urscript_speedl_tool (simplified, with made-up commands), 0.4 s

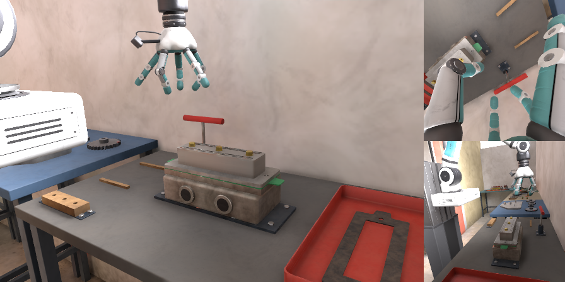R -90 82 851, 1 100 1, 56 -1 83, 70, tips 0 -44 147, 113 -37 129, 25 34 146, -25 34 146, -112 -36 130. Camera 350, -1 27 96, 100 4 0

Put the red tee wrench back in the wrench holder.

speedl(in_tool([0.001, -0.076, -0.048, 0.00, 0.00, 0.00]), a=5)
rq_move(127)
set_thumb([0.000, 0.000, 0.000])
set_index([0.000, 0.000, 0.000])
set_middle([0.000, 0.000, 0.000])
set_ring([0.000, 0.000, 0.000])
set_little([0.000, 0.000, 0.000])
